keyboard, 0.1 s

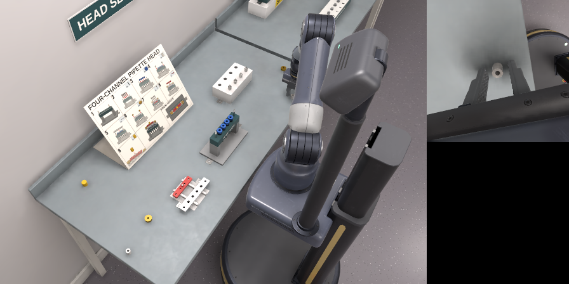R 360 1243 1214, 0 100 0, 84 0 -55, 33. Base. Camera 1262, 0 79 61, 100 -1 0

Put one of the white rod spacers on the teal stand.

> x22
